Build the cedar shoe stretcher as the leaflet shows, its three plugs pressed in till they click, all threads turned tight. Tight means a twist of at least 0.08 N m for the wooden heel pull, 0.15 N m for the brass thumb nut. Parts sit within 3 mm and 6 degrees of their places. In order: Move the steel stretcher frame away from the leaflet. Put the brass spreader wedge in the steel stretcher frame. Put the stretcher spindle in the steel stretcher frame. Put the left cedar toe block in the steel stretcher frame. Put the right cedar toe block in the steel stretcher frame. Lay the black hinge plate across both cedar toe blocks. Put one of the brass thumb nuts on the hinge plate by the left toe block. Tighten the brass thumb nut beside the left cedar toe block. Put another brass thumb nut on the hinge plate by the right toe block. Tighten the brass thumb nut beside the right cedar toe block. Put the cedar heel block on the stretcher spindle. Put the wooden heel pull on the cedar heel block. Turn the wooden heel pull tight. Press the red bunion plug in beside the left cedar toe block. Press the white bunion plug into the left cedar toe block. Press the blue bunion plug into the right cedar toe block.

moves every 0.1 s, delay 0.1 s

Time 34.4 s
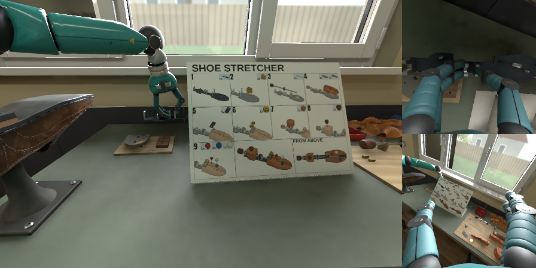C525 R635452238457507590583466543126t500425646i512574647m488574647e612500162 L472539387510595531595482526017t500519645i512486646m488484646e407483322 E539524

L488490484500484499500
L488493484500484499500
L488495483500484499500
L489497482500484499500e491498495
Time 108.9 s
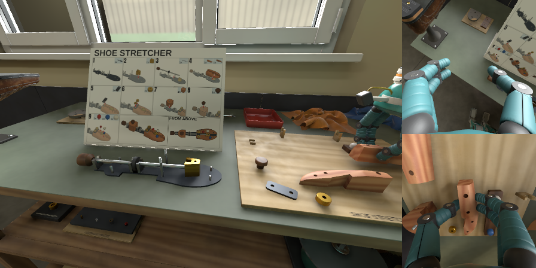C527 R601546331500600500512500599024t500478645i512517646m488520647e627458267 L401497319478579557593500536069t500544645i512457647m488457647e363462232 E493528

R500487500
R500492500
R500497500
hold
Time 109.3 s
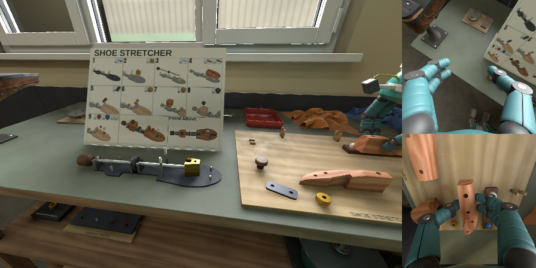C527 R601542331500600500512500599024t500478645i512517646m488520647e628457267 L401497319478579558593500536069t500544645i512457647m488457647e363462232 E493528

hold
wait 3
R493489504
R483479508502500499500
R470478513509500497500
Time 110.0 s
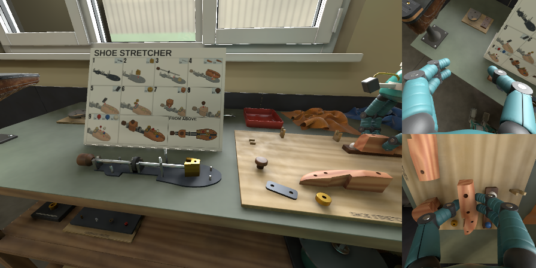C527 R599539332500600501512499599024t500478645i512517646m488520647e627456268 L401497319478579557593500536069t500544645i512457647m488457647e363462232 E493528

R459482516516500496500
R455487515520499497500
R453490514522499499500e494498508
R451493512521500501500e492500511
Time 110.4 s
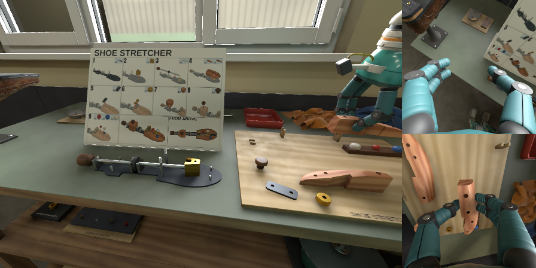C527 R582532339504597525511475596024t500478645i512517646m488520647e625454270 L401497319478579557593500536069t500544645i512457647m488457647e363462232 E493528

R448494510519499503500
R445495508516499505500
R443498506512498507500
R442498504507498508500
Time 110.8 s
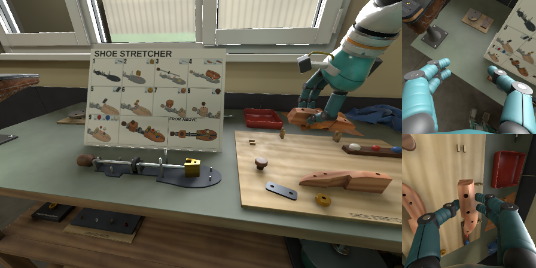C527 R558529344499587549511451586023t500478645i512517646m488520647e618459279 L401498319478579557593500536069t500544645i512457647m488457647e363463232 E493528

R441499501502498507500
R441499499496498506500
R441500496491498504500e461506530
R443500494487498502500e455502530
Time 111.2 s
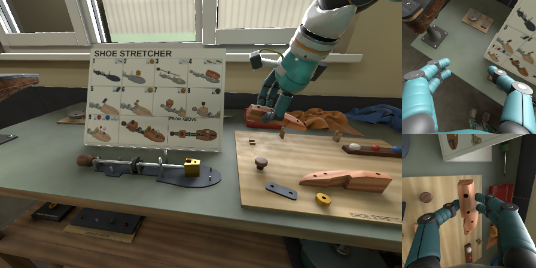C527 R532529344489587549514453587023t500478645i512517646m488520647e604464291 L401497319478579557593500536069t500544645i512457647m488457647e363463232 E493528

R444502491484499499500
R447503489482499496500
R448504487481499494500
R449506485481500492500
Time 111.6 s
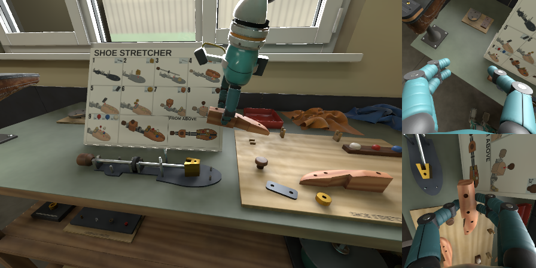C527 R508530340491596526511475596023t500478645i512517646m488520647e579465303 L401497319478579557593500536069t500544645i512457647m488457647e363462232 E493528

R451508483483500491500
R459510484488500493500i500489496m500488495
R469512486493500495500
R480513490
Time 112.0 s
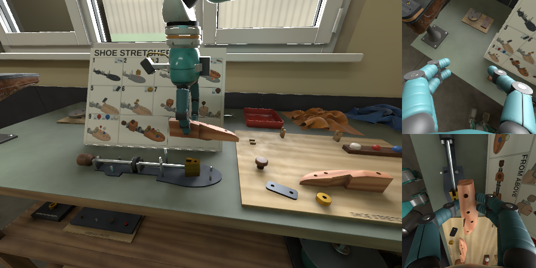C527 R488534333503600503510496599023t500478645i512517646m488520646e555468305 L401497319478579557593500536069t500544645i512457647m488457647e363462232 E493528

R489512495
R496507498500500500500
hold
hold
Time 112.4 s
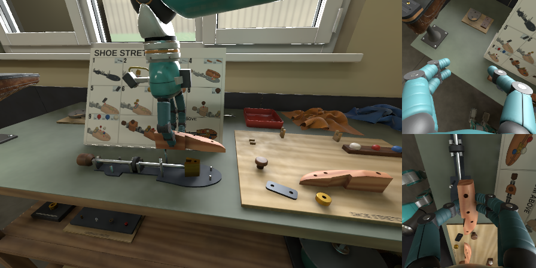C527 R484538331504600502510498599023t500478645i512517646m488520646e551470305 L401497319478579557593500536069t500544645i512457647m488457647e363462232 E493528

hold
hold
hold
hold
R500501501501499499500
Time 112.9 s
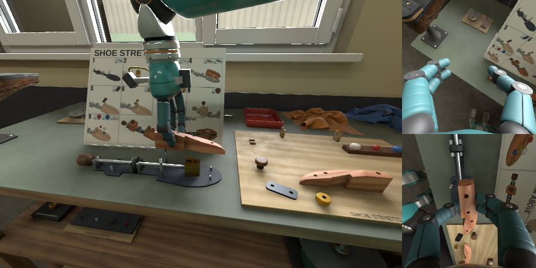C527 R484538330504600502510498599023t500478645i512517646m488519645e551470305 L401497319478579557593500536069t500544645i512457647m488457647e363462232 E493528

R500501501502497498500
R500501501502497497500
R500501501502497497500
R500503501
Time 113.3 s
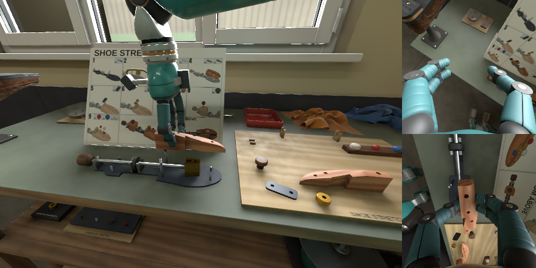C527 R484539331508600505506494600023t500478645i512517646m488519645e550470305 L401497319478579557593500536069t500544645i512457647m488457647e363462232 E493528

R500504501
Rm500490497
R500501501
hold
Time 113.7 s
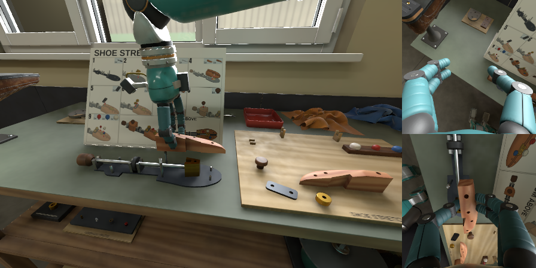C527 R484540331508600505505494600023t500478645i512517646m488519646e549470304 L401497319478579557593500536069t500544645i512457647m488457647e363462232 E493528

R499501500
R499501499
hold
R500500499
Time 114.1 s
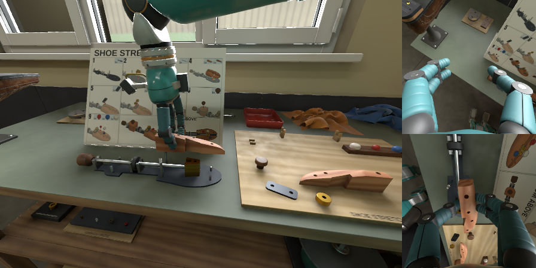C527 R484540331508600505505494600023t500478645i512517646m488520646e549471304 L401497319478579557593500536069t500544645i512457647m488457647e363462232 E493528

R501500499
R501500500
R501500501
R500501501
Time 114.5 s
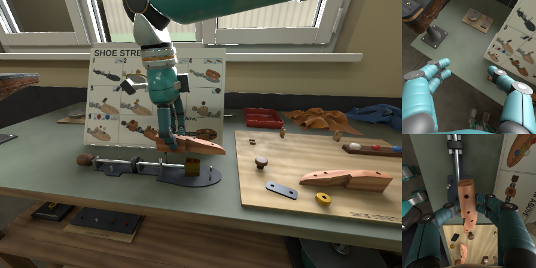C527 R484540331508600506505494600023t500478645i512517646m488520646e549471304 L401497319478579557593500536069t500544645i512457647m488457647e363462232 E493528

R500503500
R500504500
R500505500
R500507500
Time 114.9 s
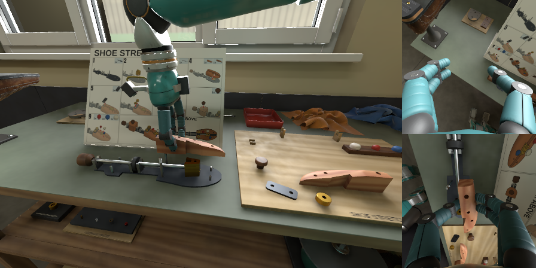C527 R484542331508600505505494600023t500478645i512517646m488519646e549471304 L401497319478579557593500536069t500544645i512457647m488457647e363462232 E493528

R500509500
R500509500
R500508500500501500500
R500508500
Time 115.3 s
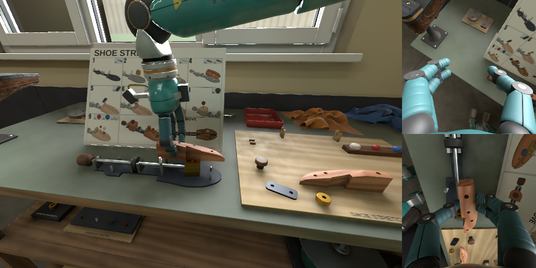C527 R484546331508600505506494600023t500478645i512517646m488519646e549474304 L401497319478579557593500536069t500544645i512457647m488457647e363462232 E493528

R500508500500501500500
R500508500500501500500
R500507500500501500500
R500506500500501500500
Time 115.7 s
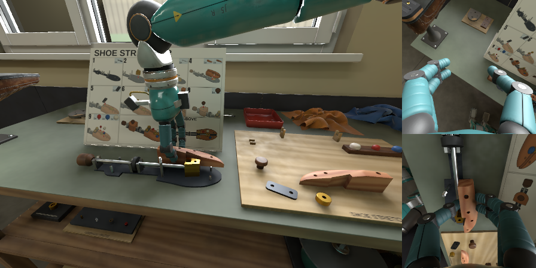C527 R484549331508600505507494600023t500478645i512517646m488519646e548476304 L401497319478579557593500536069t500544645i512457647m488457647e363462232 E493528

R500505500
hold
hold
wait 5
R500500499t500510497i500491497m500493498
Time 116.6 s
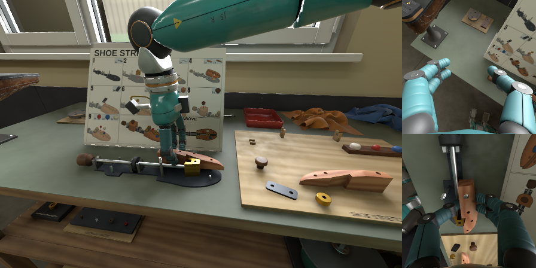C527 R484550331508600505507494600023t500478645i512517646m488519646e548476304 L401497319478579557593500536069t500544645i512457647m488457647e363462232 E493528

R500500498t500503499i500497499m500497499
R500500497t500499500i500501500m500501500
Rt500498500i500502500m500502500
R499500498t500497500i500503500m500503500
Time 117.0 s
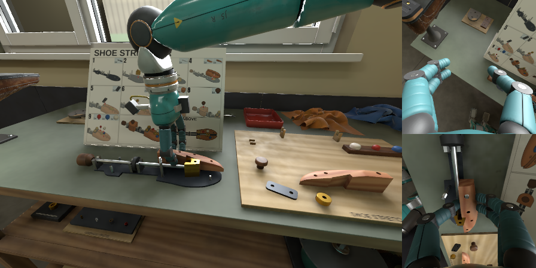C527 R484550330508600505508494600027t500477645i512520647m488521646e548476304 L401497319478579557593500536069t500544645i512457647m488457647e363462232 E493528

Rt500496500i500503500m500503500
Rm500503500
R501500502t500496500i500507500m500505500
R501499503t500497500i500507500
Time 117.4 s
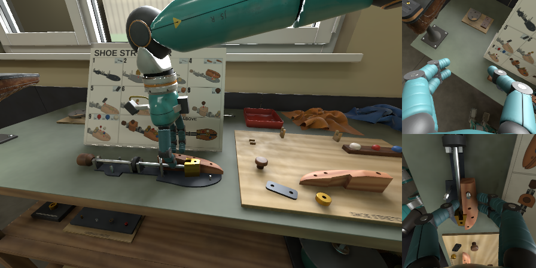C527 R484550330508600505507494600034t500473645i512523647m488525646e548476304 L401497319478579557593500536069t500544645i512457647m488457647e363462232 E493528

R500496503m500504500
R500492502m500502501
R500487501t500499500
R500484500
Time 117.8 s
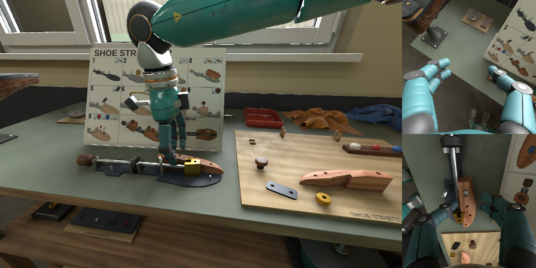C527 R484547331508600505508494600041t500471645i512529647m488529647e548474304 L401497319478579557593500536069t500544645i512457647m488457647e363462232 E493528

R500482500
R500482500
R501485500
R500490500
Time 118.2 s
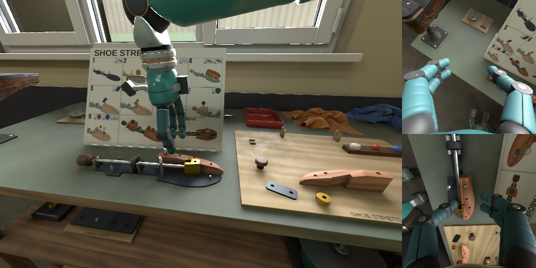C527 R484540331508600505508494600042t500470645i512529647m488529647e549471304 L401497319478579558593500536069t500544645i512457647m488457647e363462232 E493528

R500495501
hold
R500500500
hold
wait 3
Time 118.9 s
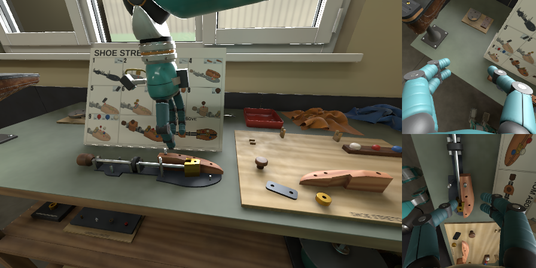C527 R484538331508600505508494600042t500470645i512529647m488529647e549470304 L401497319478579557593500536069t500544645i512457647m488457647e363462232 E493528

hold
R509491502t500497500i500503500m500503500
R520483505502500502500
R534482507508500507500
R544488507512500510500
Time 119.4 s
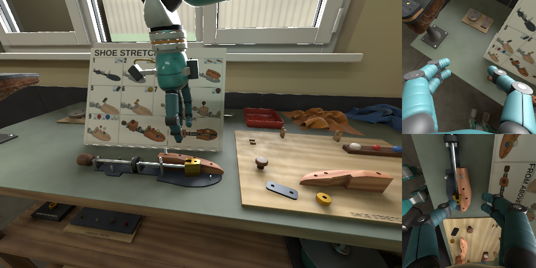C527 R492533333503599511508489599046t500468645i512531647m488531647e561466305 L401497319478579558593500536069t500544645i512457647m488457647e363462232 E493528

R548491505515501512500
R547493503517501511500
R548495501518501509500
R550497499518501506500
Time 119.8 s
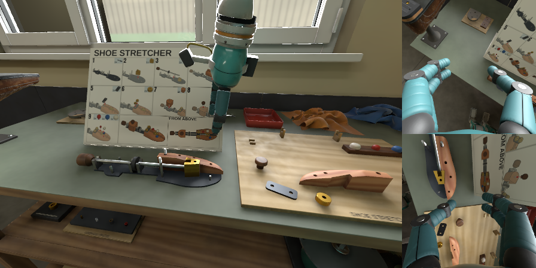C527 R513529335488593535512466593047t500467645i512532647m488532647e592464298 L401497319478579558593500536069t500544645i512457647m488457647e363462232 E493528

R552498496515501503500
R554499493511501500500
R553499492501502496500
R552500490492502492500
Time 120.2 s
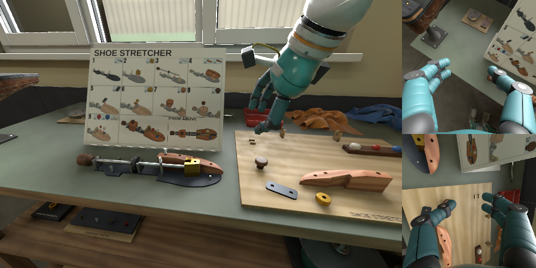C527 R536528332488587549514453587047t500467645i512532647m488532647e613461284 L401497319478579558593500536069t500544645i512457647m488457647e363462232 E493528

R549501489485502492500
R547503487482502493500
R545504485480502494500e512487484
R543506483480501496500e510489485
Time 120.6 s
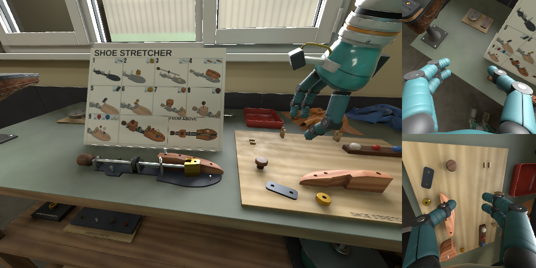C527 R557530326499597526513474596047t500467645i512532647m488532647e621455275 L401497319478579558593500536069t500544645i512457647m488457647e363462232 E493528

R542509480481501498500
R542514478483501499500
R535517480488501500500
R525518484493501501500
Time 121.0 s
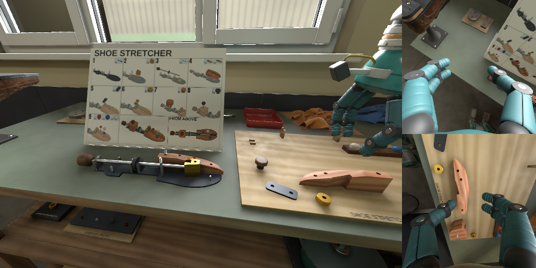C527 R575536317501600502514498599047t500467645i512532647m488532647e626453268 L401497319478579557593500536069t500544645i512457647m488457647e363462232 E493528

R514517490
R506514495
R502508498
hold
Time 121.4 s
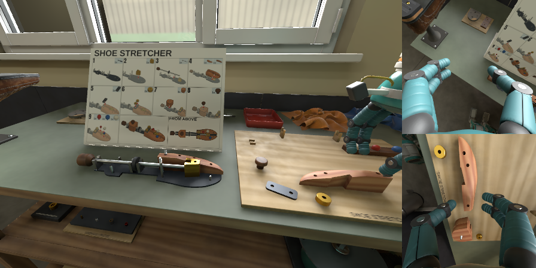C527 R579541314500600500514500599047t500467645i512532647m488532647e628454265 L401497319478579557593500536069t500544645i512457647m488457647e363462232 E493528

hold
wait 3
R500503500
R499506501
R499510501
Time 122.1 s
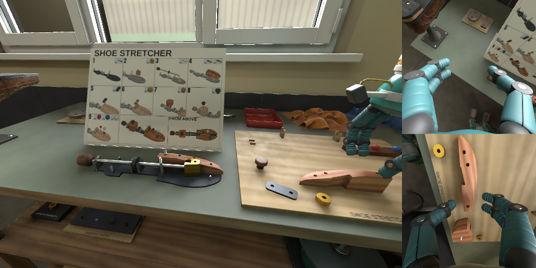C527 R579543314500600500514500599047t500467645i512532647m488532647e628455266 L401497319478579558593500536069t500544645i512457647m488457647e363462232 E493528

R499513501
R500515500
R500514500
R500512500
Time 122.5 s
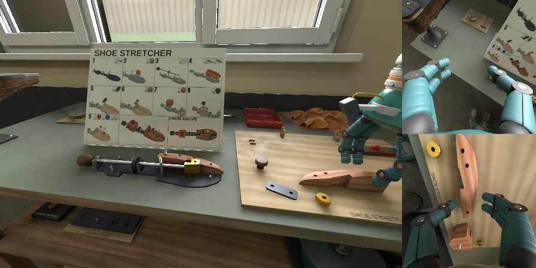C527 R579549314500600500514500599047t500467645i512532647m488532647e627458268 L401497319478579557593500536069t500544645i512457647m488457647e363462232 E493528

R500508500
R500506500
R500504500
R500502500
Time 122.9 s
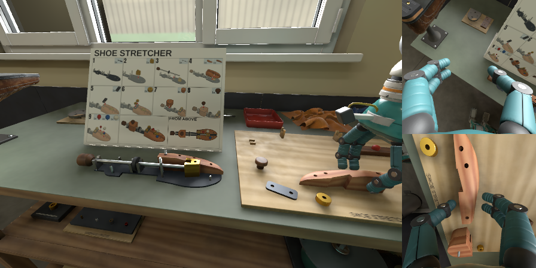C527 R578552314500600500514500599047t500467645i512532647m488532647e627459268 L401497319478579557593500536069t500544645i512457647m488457647e363462232 E493528

hold
Rt500504500i500496500m500495500
Rt500505500i500495500
Ri500495500m500495500
Rt500504500i500495500m500494500
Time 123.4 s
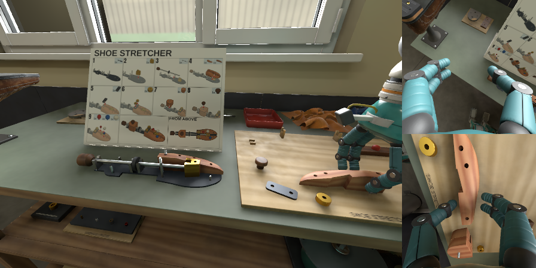C527 R578552314500600500514500599040t500471645i512528647m488528647e627459268 L401497319478579557593500536069t500544645i512457647m488457647e363462232 E493528

Rt500504500i500495500m500495500
Rt500504500i500495500m500495500
Rt500504500i500495500m500494500
Rt500504500i500495500m500495500
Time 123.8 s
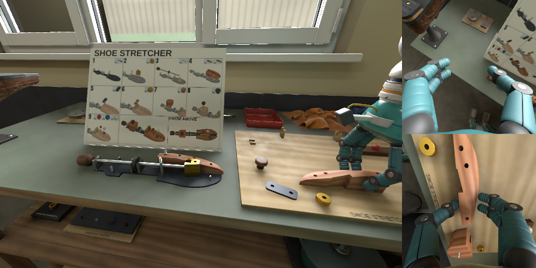C527 R578552314500600500514500599030t500475645i512523647m488522647e627459268 L401497319478579557593500536069t500544645i512457647m488457647e363462232 E493528

Rt500504500i500495500m500494500
Rt500499500i500500499m500494500
Rm500497500
Rt500506498i500495498m500496498
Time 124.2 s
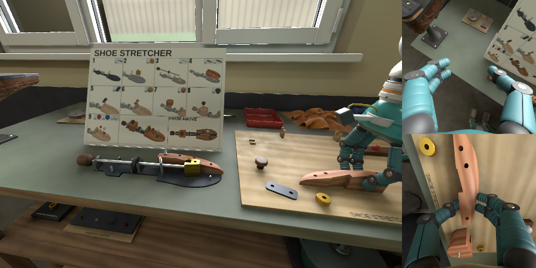C527 R578552314500600500514500599026t500476646i512521647m488517647e627459268 L401497319478579557593500536069t500544645i512457647m488457647e363462232 E493528

Rt500514496i500490498m500493497
Rt500518494i500487497m500490496
hold
Rm500489496
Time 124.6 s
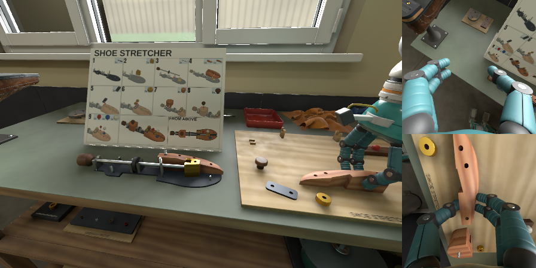C527 R578552314500600500514500599023t500478645i512520646m488517647e627459268 L401497319478579558593500536069t500544645i512457647m488457647e363462232 E493528

Rt500515495
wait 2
R500498500
R500496500
R500493500
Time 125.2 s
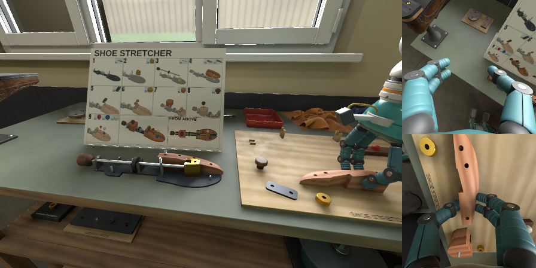C527 R579551314500600500514500599023t500479645i512520647m488517647e627459268 L401497319478579557593500536069t500544645i512457647m488457647e363463232 E493528

R500490500
R500487500
R500484500
R500484500i500487495m500489496
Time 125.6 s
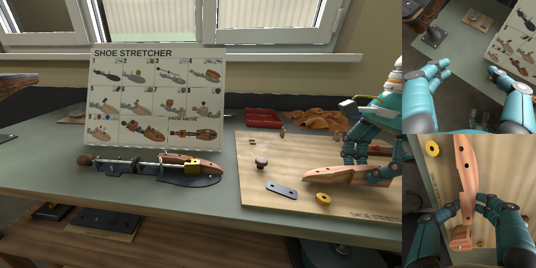C527 R579546314500600500514500599013t500484644i512515645m488514646e627456267 L401497319478579558593500536069t500544645i512457647m488457647e363462232 E493528

R500487500t500508497i500493498m500492497
R500493500i500495499m500494499
Rt500493505i500505504m500505504
Rt500494505i500504504m500503504
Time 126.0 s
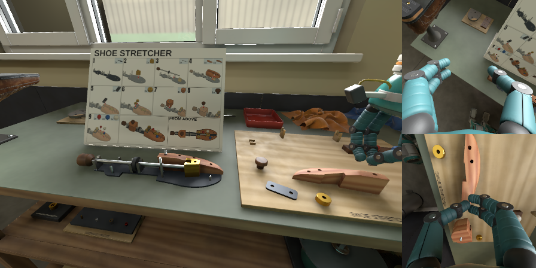C527 R579542314500600500514500599000t500494640i512506642m488504643e628455266 L401497319478579558593500536069t500544645i512457647m488457647e363462232 E493528

Rt500496504i500502503m500501503
Rt500501502i500498501m500497501
Rt500503501i500496501
Rt500499500i500502500m500503500
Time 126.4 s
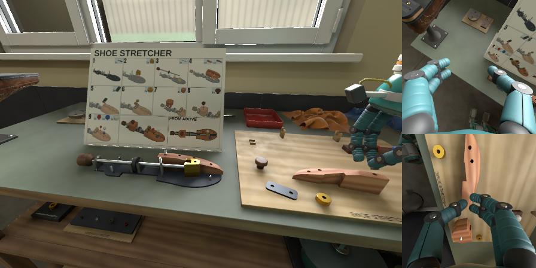C527 R579542314500600500514500599001t500489645i512509646m488506647e628455266 L401497319478579557593500536069t500544645i512457647m488457647e363462232 E493528

Rt500489500i500512500m500514500
Rt500480500i500521500m500523500
Rt500480500i500521500m500523500
Rt500486500i500515500
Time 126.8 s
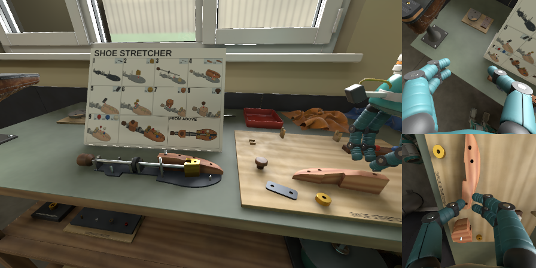C527 R579542314500600500514500599027t500477646i512521647m488520647e628455266 L401497319478579557593500536069t500544645i512457647m488457647e363462232 E493528

hold
hold
hold
hold
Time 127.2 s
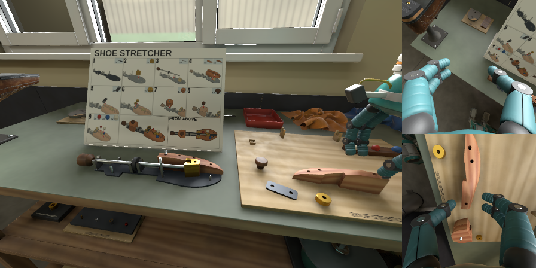C527 R579542314500600500514500599048t500467646i512532647m488532647e628455266 L401497319478579557593500536069t500544645i512457647m488457647e363462232 E493528

R500499500
hold
hold
R500499500
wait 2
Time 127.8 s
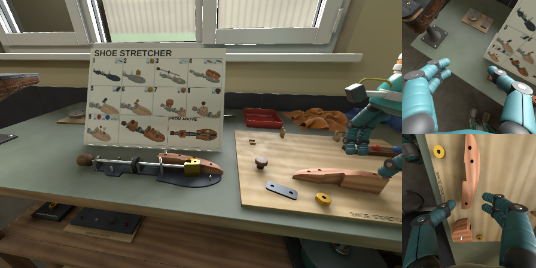C527 R579541314500600500514500599048t500467646i512532647m488532647e628455266 L401497319478579557593500536069t500544645i512457647m488457647e363462232 E493528

R500500501
hold
hold
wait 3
R498503500500503500500
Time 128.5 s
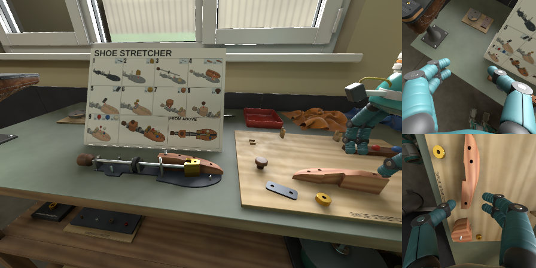C527 R579541314500600500514500599048t500467646i512532647m488532647e628455266 L401497319478579557593500536069t500544645i512457647m488457647e363462232 E493528

R497506500500506500500
R496510500500509500500
R496513500500510500500
R497515500500507500500
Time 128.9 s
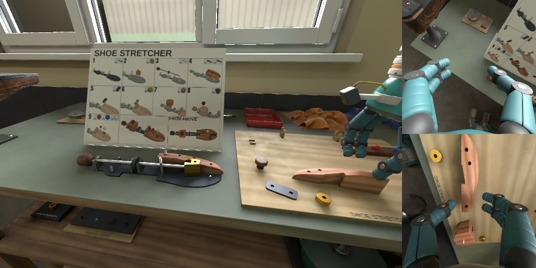C527 R577545314500600500524500597048t500467646i512532647m488532647e627457268 L401497319478579557593500536069t500544645i512457647m488457647e363462232 E493528

R499514500
R500512500
R500509500
R500507499
